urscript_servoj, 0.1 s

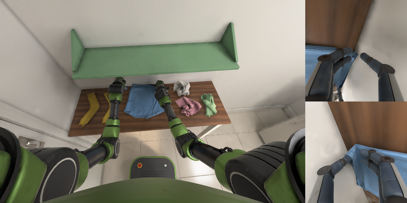R joints -19 16 75 -43 -24 -125, 721 -36 836, 55 14 -82, -83 10 -54, 19, tips 0 -18 145, 12 17 146, -12 17 147. L joints 1 12 89 -9 -32 -157, 716 231 874, 51 -9 -86, 84 28 47, 19, tips 0 19 145, 12 -18 146, -12 -18 146. Torso joints 621. Base. Camera 103 1 1612, 52 0 -85, 0 -100 0
servoj([-0.3390, 0.2829, 1.3095, -0.7518, -0.4230, -2.1748]) # right
rq_move(218) # right
set_thumb([0.000, -0.018, 0.145]) # right
set_index([0.012, 0.017, 0.146]) # right
set_middle([-0.012, 0.017, 0.147]) # right
servoj([0.0228, 0.2168, 1.5479, -0.1619, -0.5637, -2.7351]) # left
rq_move(216) # left
set_thumb([0.000, 0.019, 0.145]) # left
set_index([0.012, -0.018, 0.146]) # left
set_middle([-0.012, -0.018, 0.146]) # left
set_torso([0.621])
set_base([0.000, 0.000, 0.0000])

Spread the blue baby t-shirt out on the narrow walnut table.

servoj([-0.3446, 0.2690, 1.2980, -0.8359, -0.4003, -2.0984]) # right
rq_move(217) # right
set_index([0.012, 0.018, 0.146]) # right
set_index([0.012, -0.017, 0.146]) # left
